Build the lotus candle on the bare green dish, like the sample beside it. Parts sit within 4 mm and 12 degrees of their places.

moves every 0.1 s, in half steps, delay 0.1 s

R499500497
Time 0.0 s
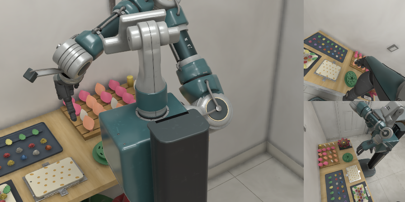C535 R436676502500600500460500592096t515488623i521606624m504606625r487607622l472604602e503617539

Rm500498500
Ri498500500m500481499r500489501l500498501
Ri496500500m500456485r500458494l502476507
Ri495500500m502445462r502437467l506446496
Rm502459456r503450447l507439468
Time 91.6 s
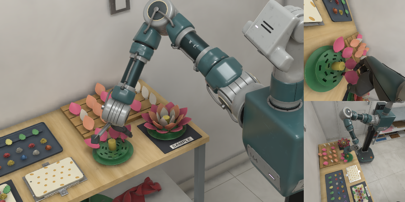C535 R467742555540586532438500578026t515518624i515575625m507544565r490542558l479541552e505641563

R503502499
hold
hold
hold
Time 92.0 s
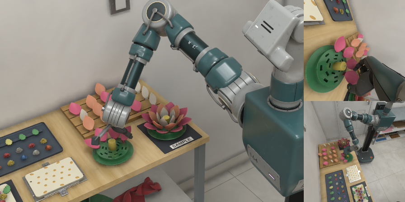C535 R467743555540586532438500578026t515518624i515575625m507544565r490542558l479541552e504642563

hold
R503502499
hold
R503502499
Rt500504500i500496500
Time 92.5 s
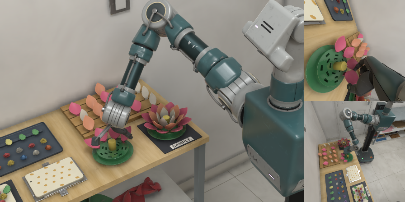C535 R467743555540586532438500578026t515518624i515575625m507544565r490542558l479541552e504642563

R503500499t501500500i500499500
Rt500499500i500501500
Rt500498500i500502500
Rt500498500i500502500
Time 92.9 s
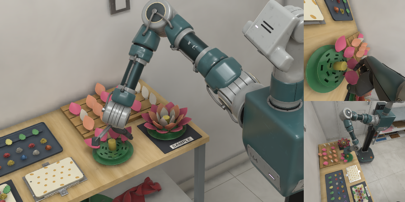C535 R467744555540586532438500578029t515516624i515577626m507544565r490542558l479541552e504642563

Rt500497500i500503500
Rm500500502r500500502l500499502
Rm500499505r500499504l500498504
Rm500500506l500500503
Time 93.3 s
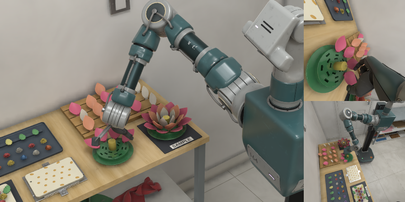C535 R467744555540586532438500578033t515514624i515580626m507544567r490541560l478540554e504642563

Rm500500506r500500504l500500503
Rm500500505r500501503l500500502
Rr500500502
Rr500500502l500500501
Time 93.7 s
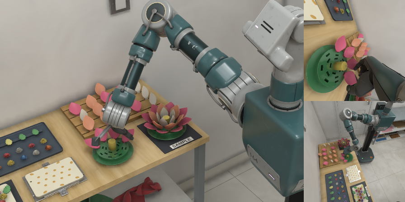C535 R467744555540586532438500578033t515514624i515580626m507544574r490541564l478540557e504642563

Rl500500501
hold
R503498499r500499501
R503496499l501499501
R503490499
R503482499
R503474499
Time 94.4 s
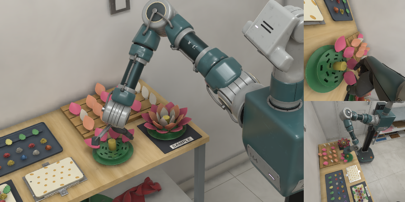C535 R467743555540586532438500578033t515514624i515580626m507544574r490540566l479539559e505642563

R503468499
R502468501500498500500
R502470505500496500500
R502478521499488502500t500499500i500501500
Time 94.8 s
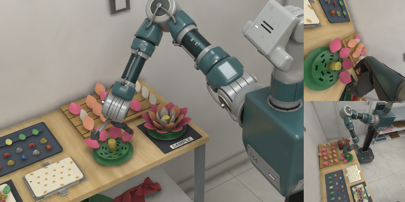C535 R467736556540586532437500577033t515514624i515580626m507544574r490540566l479539559e509636564

R501488542498474504500
R500494570498458505500e558454508
R498496593496444505500e571442503
R500496609495434507500e579446504
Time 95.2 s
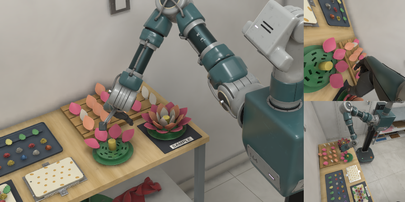C535 R466734568529587539420499560034t515513624i515580626m507544574r490540566l479539559e521627565

R500496620494426508500
R502496625493424506500
R502498625492424503500
R502500623492426503500
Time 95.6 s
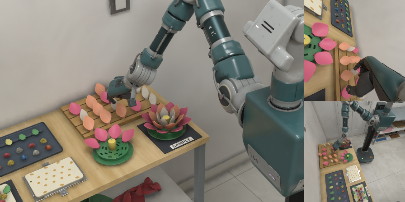C535 R464733594503590544401498510034t515513624i515581626m507544574r490540566l479539559e540625571

R502504619493430501500
R501504607494434499500
R498504584494446499500
R498506560496460500500e494582528
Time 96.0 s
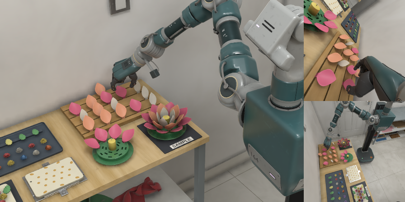C535 R463734620483592536408498461034t515513624i515581626m507544574r490540566l479539559e552644582

R496506533497476501500
R499504513499490502500
R499500502500498500500
hold
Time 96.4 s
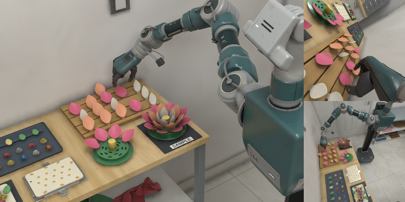C535 R463736626477592531415497447034t515513624i515581626m507544574r490540566l479539559e551651584

R499500497500500500500
hold
hold
R501500498
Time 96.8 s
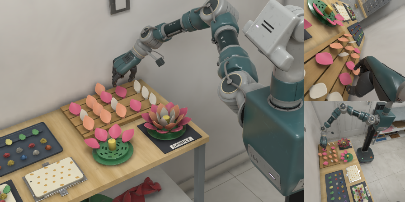C535 R462736626477592531415497447034t515513624i515581626m507544574r490540566l479539559e551651584

R498504499
R494512504502500501500
R490520507504500502500
R490530507504500502500
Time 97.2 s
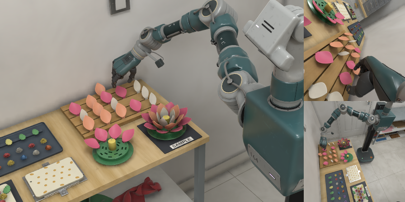C535 R461739628477592532415497447034t515513624i515581626m507544574r490540566l479539559e549654585

R493534506504500502500
R495532502
R498524499
R502514496
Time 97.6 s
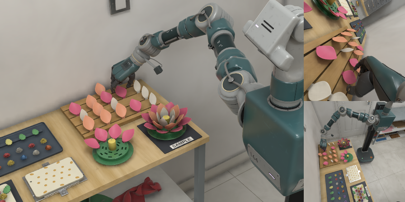C535 R460746629476591533415497447034t515513624i515581626m507544574r490540566l479539559e547659586

R502508496
hold
hold
hold
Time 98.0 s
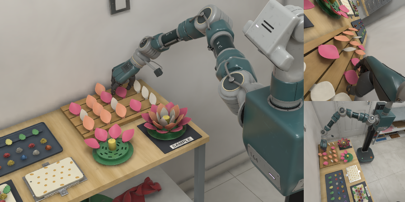C535 R460747629476591533415497447034t515513624i515581626m507544574r490540566l479539559e546659586

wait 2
R502496496t500503500i500497500
Rt500507499i500494499m500500498r500500498l500500498
R502498496t500505500i500496500m499500500r499500500l500500501
Rt500504500i500496500r500500501l500500501
Rt500501500m500500501r500500501
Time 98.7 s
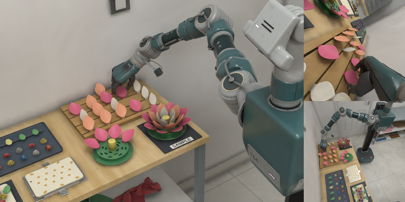C535 R460747629476591533415497447028t515517624i515577626m506544574r490540566l479539559e547659586

Rt501505499i501493499m500500498r500501498l500500498
Rt501506499m500500497r500500497l501500497
R502498496t501508499i501492499m500500497r500500497
R502498495505502502500m500500497r500500497l501501497
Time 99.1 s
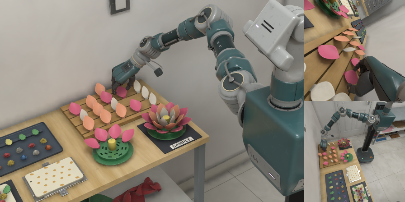C535 R460747629476591533415497447026t515518624i515575625m506544571r490540563l479539557e547659586

R503496493509502504500m500500497r500500497
R502490495509500504500m500500497r500500497l500500498
R502488496m500500497r500500497l500500498
R502492496502500501500
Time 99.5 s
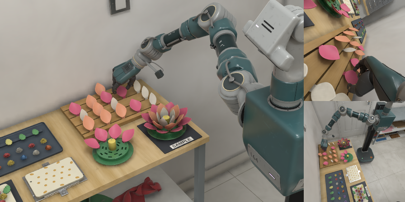C535 R460745628474589538415498447026t515518624i515575625m506544568r490540560l479540554e549658586

Rm500501497r500501498l500501498
hold
hold
Rr499501499
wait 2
R501498498498500499500
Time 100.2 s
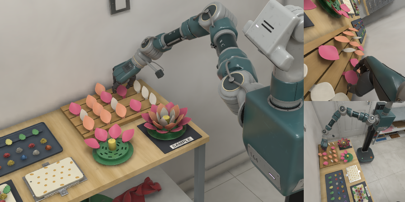C535 R460745628474589538415498447027t515518624i515575625m506545564r490542558l479541552e550657586

R500496500496500498500
R500492500
R499488497498500499500
R502482496
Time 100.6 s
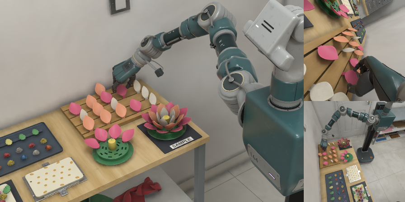C535 R460744629475589537415498447027t515518624i515575625m506545564r490542557l479541552e549657586

R501478498
R501472498
R501468498
R501464498
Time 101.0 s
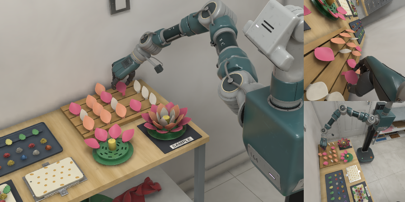C535 R460739628475590536415498447027t515518624i515575625m506545564r490542557l479541552e550653585

R501464498
R501464498
R502466496
R502472496
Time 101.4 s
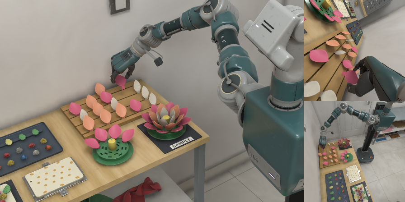C535 R460731629475590536415498447027t515518624i515575625m506545564r490542557l479541552e551648584

R501478498
R501486498
R501492498
hold
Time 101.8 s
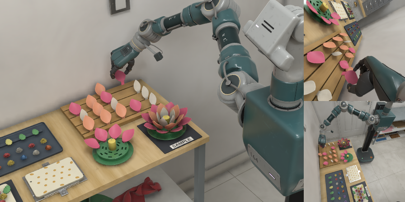C535 R460728628475590536415497447027t515518624i515575625m506545564r490542557l479541552e552646583

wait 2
R501498498
R501494498
R501486498
R500478496
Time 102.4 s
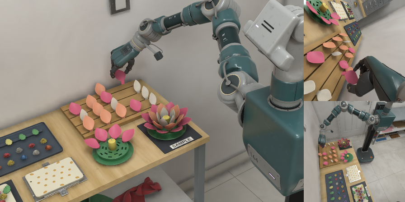C535 R460727629475590536415497447027t515518624i515575625m506545564r490542557l479541552e552646583

R500474496
R501476498
R501482498
R501490498
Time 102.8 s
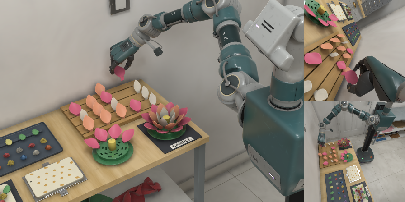C535 R460722628475590536415497447027t515518624i515575625m506545564r490542557l479541552e552643582

hold
hold
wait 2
R500498496500496500500
R499496493500494500500
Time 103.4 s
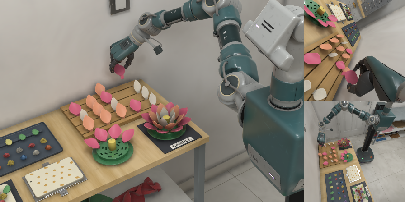C535 R460721628475590536415497447027t515518624i515575625m506545564r490542557l479541552e552643582

R499494488500490500500
R498494486502484501500
R495492482502480501500
R494490478500478500500
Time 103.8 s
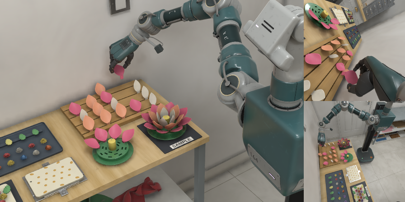C535 R460720626471589534421498439027t515518624i515575625m506545564r490542557l479541552e552644582

R493490475500474500500
R492488473502468501500
R492488468502464501500e477514503
R491488466501462503500e471512502
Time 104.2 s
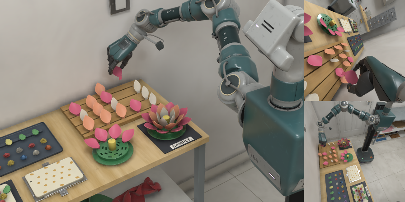C535 R458718621464589528436498424027t515518624i515575625m506545564r490542557l479541552e550646583

R492488464501458503500e466514503
R491488461501454503500e462516501
R491490457499450502500e456522500
R490490452499444502500e449522497
